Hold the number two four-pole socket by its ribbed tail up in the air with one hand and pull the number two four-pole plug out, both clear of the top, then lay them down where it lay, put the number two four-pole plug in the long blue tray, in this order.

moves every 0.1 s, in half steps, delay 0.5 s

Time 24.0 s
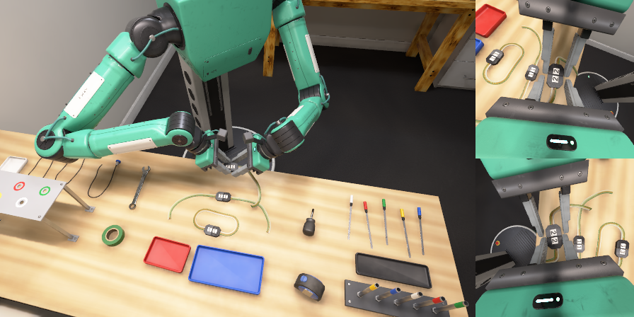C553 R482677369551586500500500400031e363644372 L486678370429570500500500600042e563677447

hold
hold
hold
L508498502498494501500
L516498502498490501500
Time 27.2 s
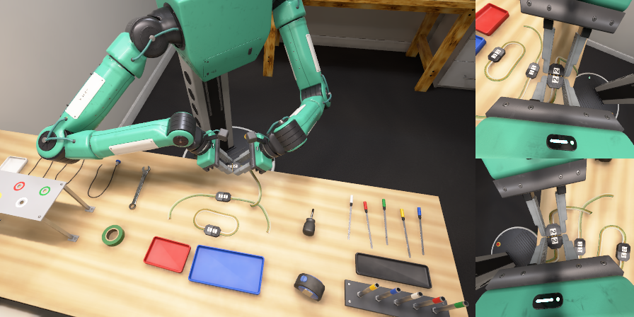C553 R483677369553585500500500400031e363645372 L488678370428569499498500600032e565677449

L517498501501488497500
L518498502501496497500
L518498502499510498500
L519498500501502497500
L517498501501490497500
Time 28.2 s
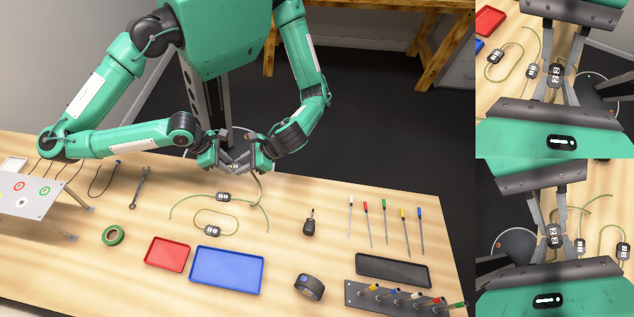C553 R483677369553585500500500400031e363646373 L489678370428569500500500600032e565676448

hold
hold
L514498500501492497500
L514498500501488497500
L516498502499502498500
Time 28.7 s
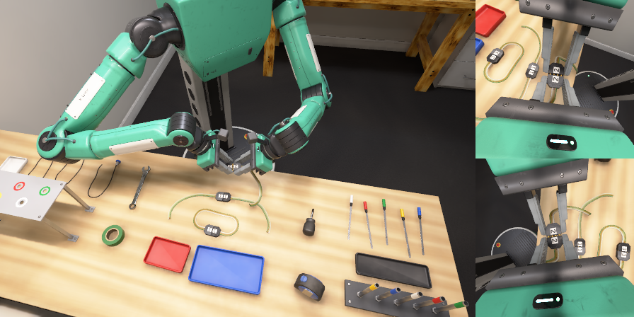C553 R483677369553585500500500400031e363646373 L489678370428569500501500600032e565676448

L516498502499514498500
L516498502501502497500
L516498502501488497500
L516498502501498497500
L516498502501512497500
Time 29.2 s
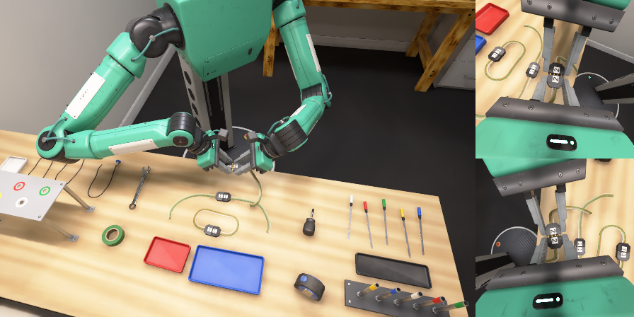C553 R483677369553585500501500400031e363645373 L489678370428569498497500600032e565677449

L517498501501502497500
L516498502499488498500e504508514
L517498503499496498500e502502503
L516498502501510497500e502490489
L516498499501502497500
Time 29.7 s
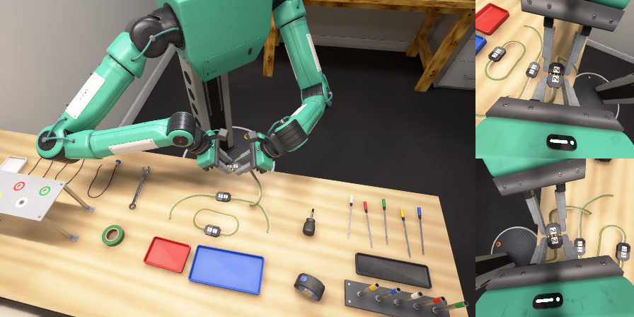C553 R483677369553585500500500400031e363645373 L489678370428569499499500600032e566676448

L517498501501488497500
L517498503501498497500
L517496503499512498500
L517498501501502497500
L516498502501488497500
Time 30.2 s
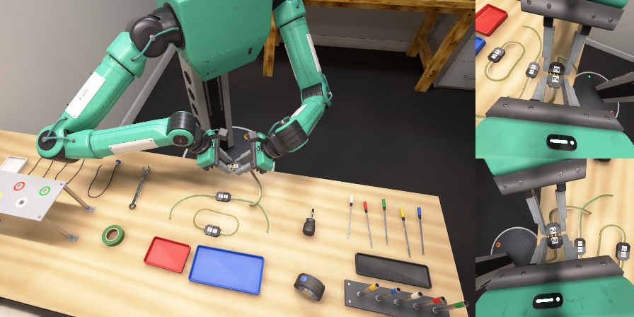C553 R483677369553585500500500400031e363645373 L489678370428569500501500600032e565676448

L516498502501496497500
L516498502499510498500
L517498501501502497500
L516498502502488499500
L512496504500492500500
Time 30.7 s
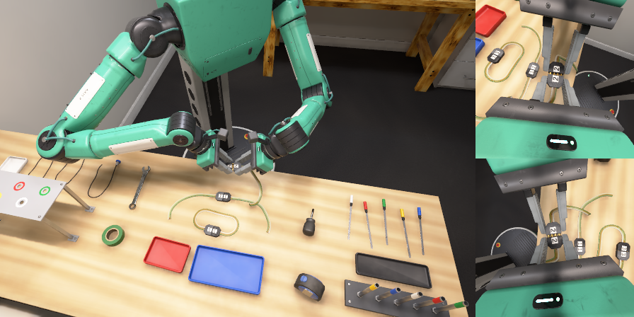C553 R483677369553585500500500400031e363645373 L490678370428569500501500600032e566676448

L502496503498504501500
hold
hold
hold
hold
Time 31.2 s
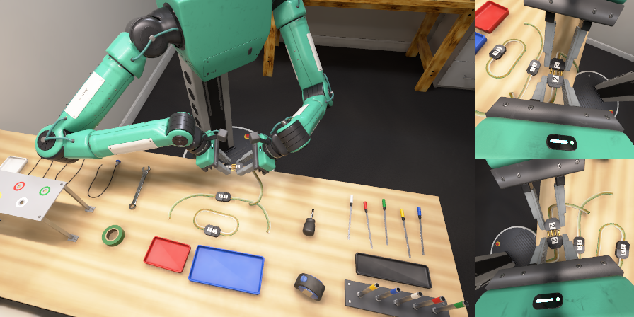C553 R482677369552586500500500400031e363645373 L491678370429570498497500600032e567676449

R501512504500506500500 L512504504
R502528503500514500500 L521514503
R502540503500522500500 L519526500
R502542503500530500500 L513538498
R502544506500534500500 L508548497e492512510
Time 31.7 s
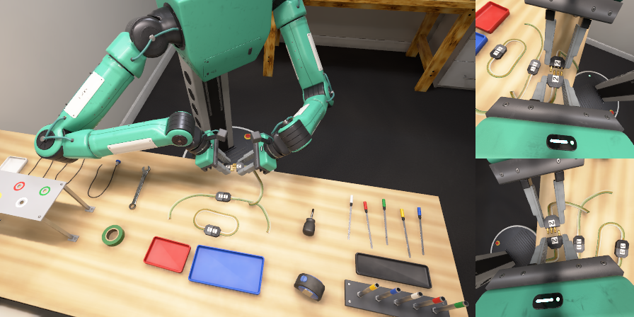C553 R482677369551586500500500400031e363644372 L492678370428570499499500600032e567676449

R502544506498534501500 L505550497e489512509
R501540504498530501500 L503544498e490510507
R501536504500526500500 L503538501499500498500
R501530504500516500500 L501528502
R499522503 L501518502
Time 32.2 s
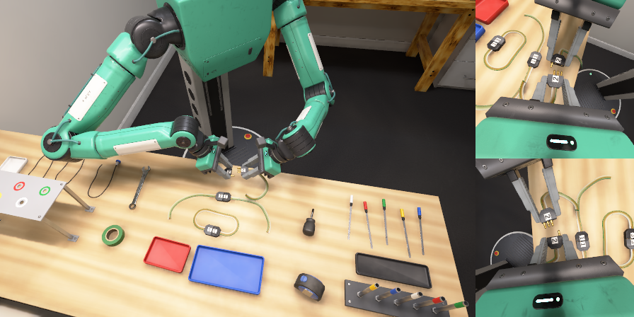C553 R482686369550586491481500402031e363649376 L495685369428570499499500600032e569677451

R499512503 L501510502
hold
hold
hold
hold
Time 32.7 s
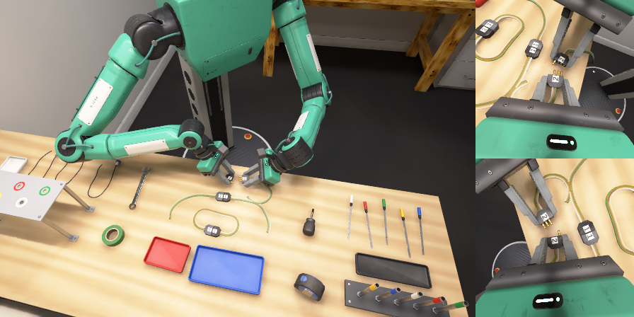C553 R482696370547586480461500408031e365659382 L496695369429570499499500600032e567680454

hold
hold
L501498502
hold
hold
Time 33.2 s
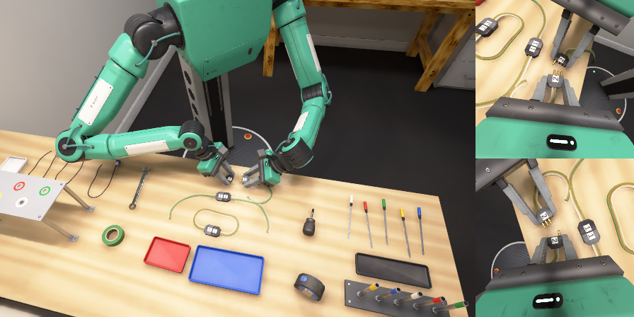C553 R482697370547586480461500408031e364659382 L496696369428570499499501600032e567680454

hold
R501498502500500500511 L499498503500500500511
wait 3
L501498502
L507484503
R501498502500500500504 L512466504
R511490498 L524448515
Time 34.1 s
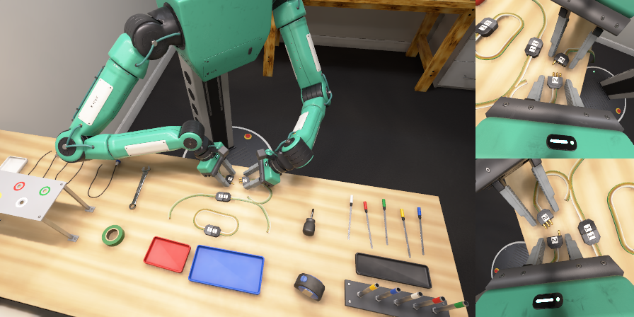C553 R482697370547586480461500408042e364659382 L496696369429570499499500600043e567680454

R523478495499498498500 L533434531500500500504
R530478495498488497500 L542430549
R532488498497476492500 L546434563e540498531
R531496499498468489500 L544440567
R529498500497466488503 L541442566501502502504
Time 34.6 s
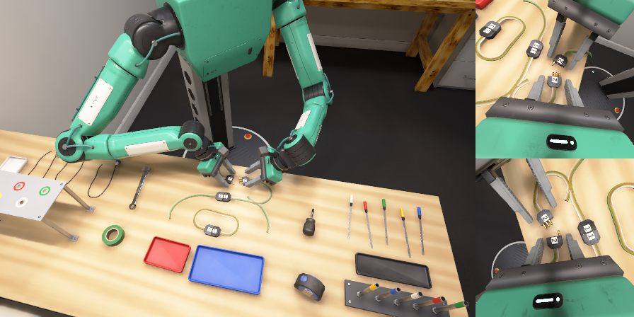C553 R482697369547586480461500408046e364659382 L498691369429570499499500600043e568679454

R529498500497468488500 L534452554
R530498502498468489500 L524466539
R523498502499474491500 L513482523
R516496502500482493500
R507498503499490496500
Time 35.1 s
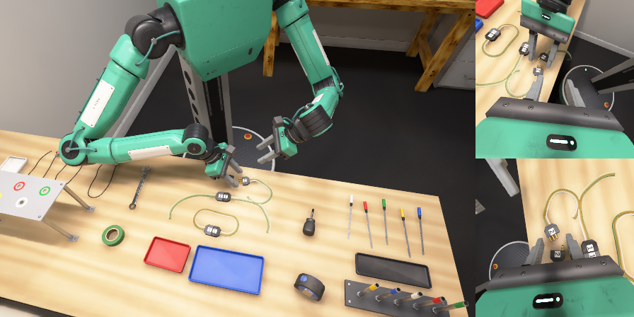C553 R490694368555583488478501402046e368660379 L509674383429570498499501600051e578677460

hold
L501498502
R501498502
R501498502500500500493
R502508503499498503500
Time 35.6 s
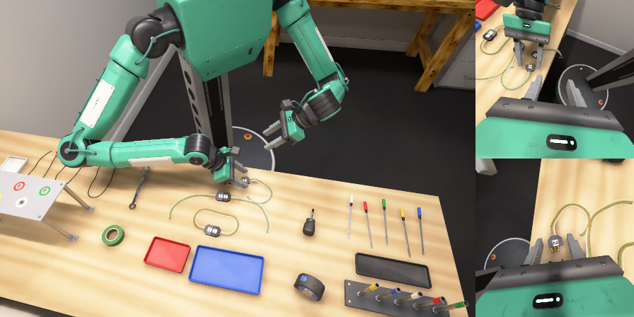C553 R496693367563578501501500400049e370658376 L513669390428570499499500600051e584676465

R502518503500494507500
R502516503
R502504503
hold
hold
R501498502500498500460
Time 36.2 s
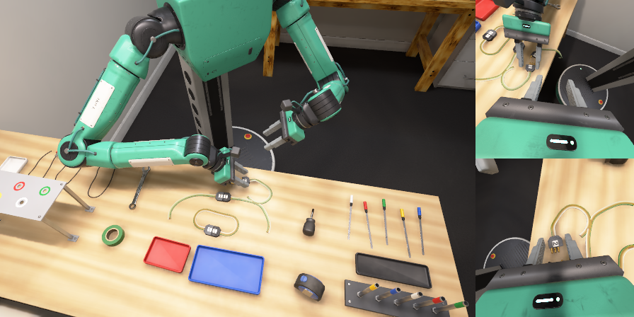C553 R496694368563578501502500400042e370658376 L513668390428570500499500600051e584676465

R501500502500498500460
R499500503498500501465
hold
R499498503500500500500
R501484502
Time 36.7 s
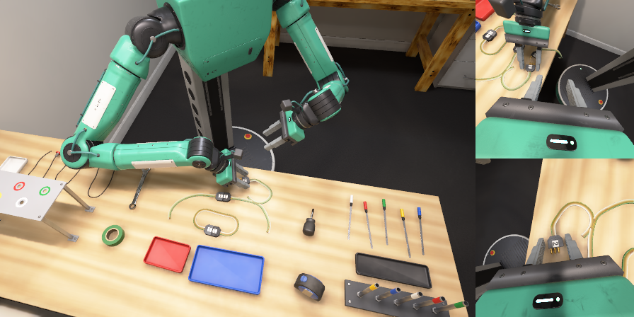C553 R497696368561579503504500400042e371659375 L513668390428570500499500600051e584676465

R500462500
R503434491500502500500
R507412478500504500500
R510402467500504500500
R511400462500504500500
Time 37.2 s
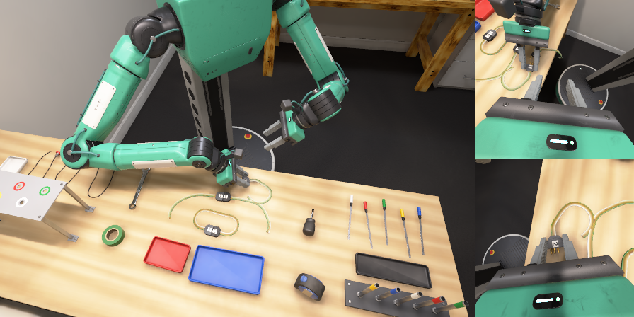C553 R497696368560580503505500400031e371659375 L513669390428570500499500600051e584676465

R512398456498506501500
R511400455498506501500
R507410450500506500500
R501426440500508500500
R492448426500510500500
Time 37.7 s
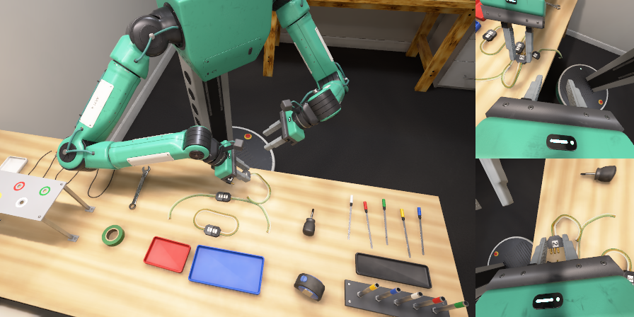C553 R498679363561579502503500400031e374654369 L513669390428570500499500600051e584676465

R486464413500510500500
R482482404500510500500
R478494395497512499500
R475498394497512499500
R474498395498512501500
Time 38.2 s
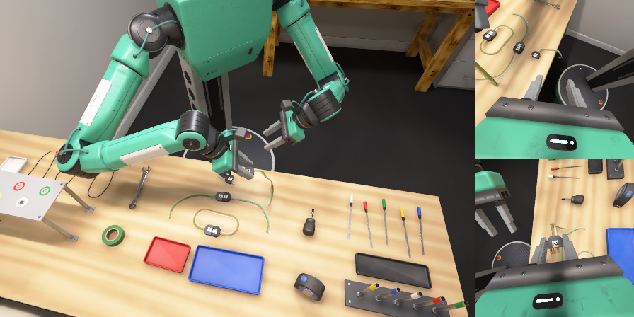C553 R499655350560580498497500400031e381647360 L513669390428570500499500600051e584676465

R474504399498512501500
R474510407500512500500
R475522426500510500500
R475534447498508501500
R475550469
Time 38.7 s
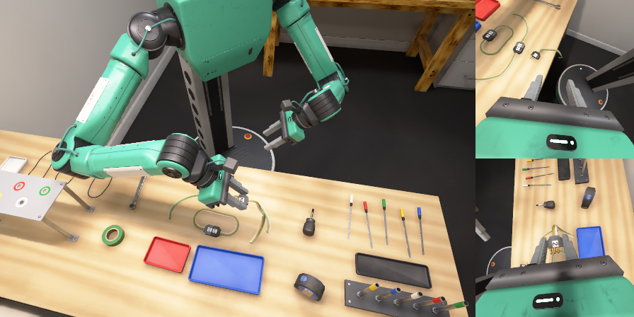C553 R494650323560579492487500401031e381642358 L513669390428570500499500600051e584676465

R474560486
R474570498499500498500
R472576504
R471578507
R472578509
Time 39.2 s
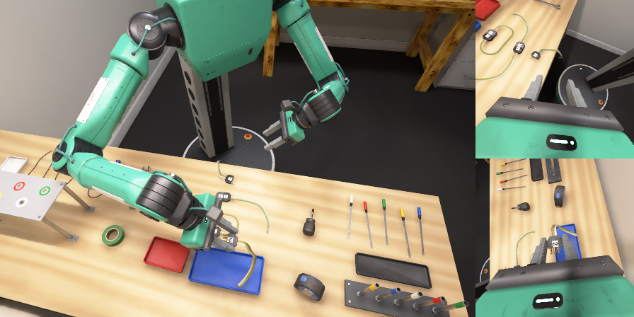C553 R487655300559580487478501402031e382642357 L513669390428570500499500600051e584676465

R475576509
R477570508
R479556509
R484540505
R488530503
